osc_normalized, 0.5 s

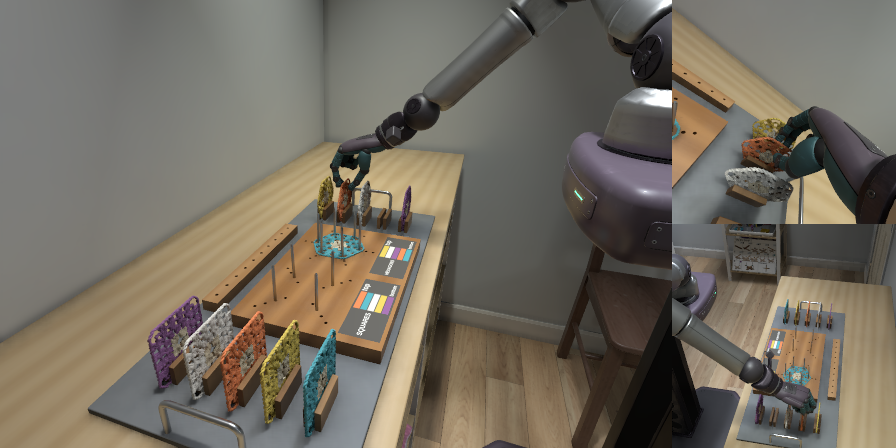R 558 -270 102, 24 0 -97, 97 1 24, 14, tips 15 32 124, 24 62 125, 6 61 125, -10 40 66, -21 39 60. Base. Camera 277 588 421, 30 -85 -43, -94 -34 0

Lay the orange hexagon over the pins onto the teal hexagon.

[-0.001, 0.003, 0.005, 0.000, 0.000, 0.000, 0.86, 0.000, 0.026, 0.000, 0.000, -0.022, 0.000, 0.001, -0.036, 0.004, 0.000, 0.000, 0.000, 0.000, 0.000, 0.000, 0.000, 0.000, 0.000]
